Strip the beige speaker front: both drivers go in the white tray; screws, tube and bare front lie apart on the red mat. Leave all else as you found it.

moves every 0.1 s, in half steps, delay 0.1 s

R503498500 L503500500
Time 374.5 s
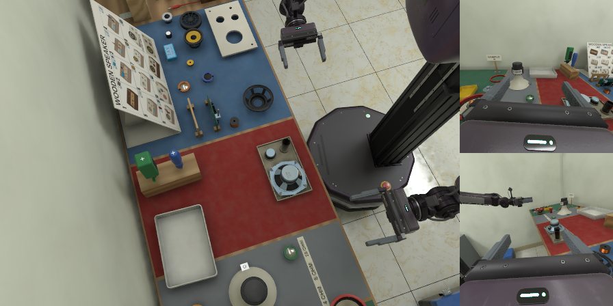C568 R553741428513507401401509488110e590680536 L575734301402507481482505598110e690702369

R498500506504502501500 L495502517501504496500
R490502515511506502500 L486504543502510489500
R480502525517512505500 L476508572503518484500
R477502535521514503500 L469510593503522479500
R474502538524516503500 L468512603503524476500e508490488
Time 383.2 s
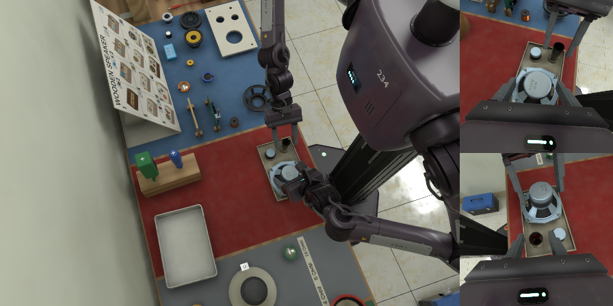C568 R537773371514576436402501479050e525675476 L537772347470575559589500546084e628712278

Le496494488
L502500499500500500465
L502500499
hold
hold
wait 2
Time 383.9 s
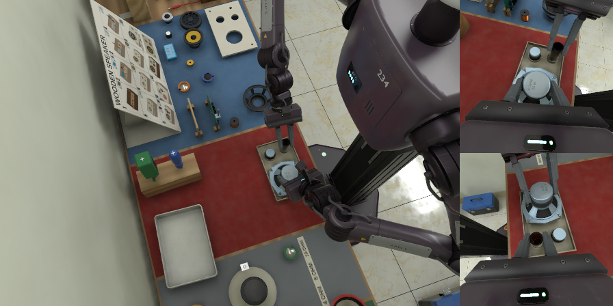C568 R537773371514576436402500479025e525675476 L537772347470575559589500546056e628711277

hold
L502502499
L502506499e495496489
Le493496488
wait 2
R501492502
R501484502
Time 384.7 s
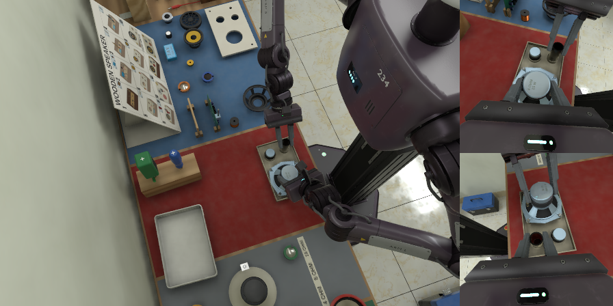C568 R537773371514576436402500479025e525675476 L537772347470575559589500546056e627710275

R503472500
R499466498500502500500
R483454490500506500500
R465446483500512500500
R440456472501522502500
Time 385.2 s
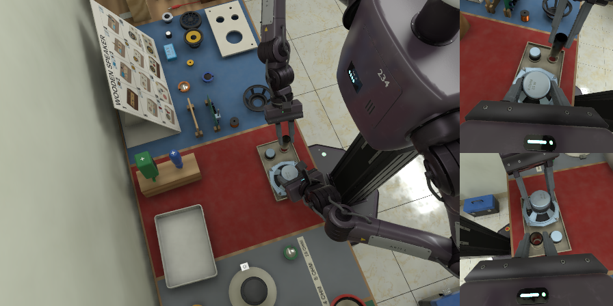C568 R537767371513576436402501480025e526671478 L537772347470574560589500546056e627710275

R419472460500528500500
R409488453498532501500
R405500455500534503500e462516466
R407508457500532500500e462520461
R409518457500532500500
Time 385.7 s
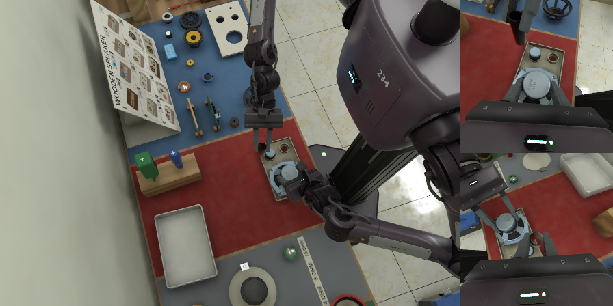C568 R514759360495576435400500508025e520673474 L537772347469574560589500546056e627710275

R424530464501528502500
R441538474500522503500
R465540486498514501500
R485538493500506500500
R496530498
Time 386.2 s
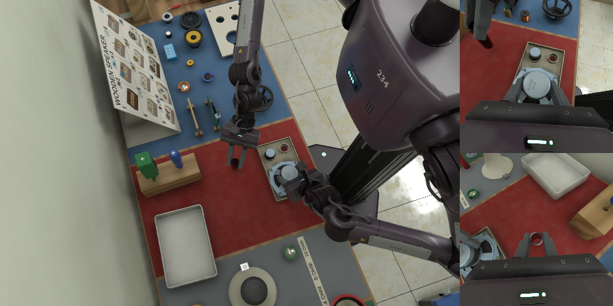C568 R495767352481576437404500529025e514681464 L537772347469574560589500546056e627710275

R500522500
R503516500
R504512502500500500524
R503506500
hold
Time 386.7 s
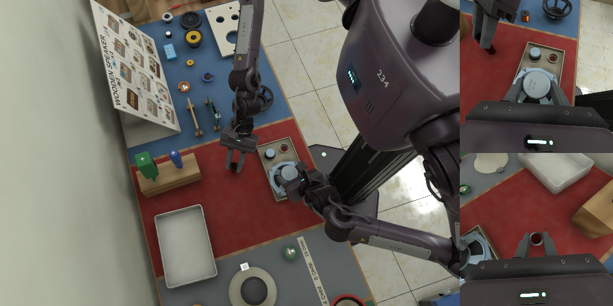C568 R494774352480576438405500531025e514684461 L537772347469574560589500546056e627710275

hold
hold
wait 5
R501498502
hold
hold
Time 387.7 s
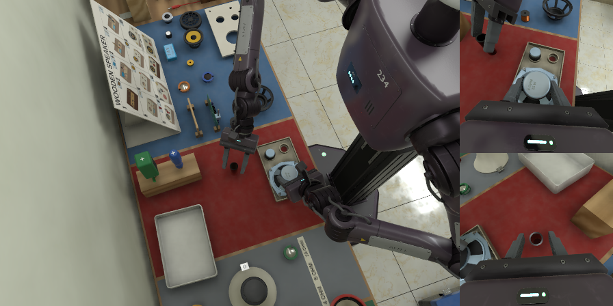C568 R494774352480576438405500531049e514684461 L537772347469574560589500546056e627710275

hold
R502482506500500500503
R507466512
R513452521
R523448525
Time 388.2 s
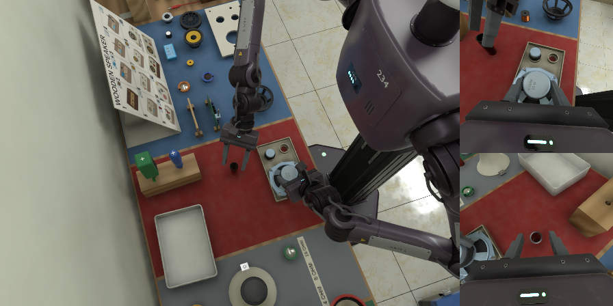C568 R495769353480576438405500531052e515682463 L537772347469574560589500546056e627710275

R544460533500502500500
R565478539500504500500
R579494541498504501500
R586506539498504501500
R584520533498504501500
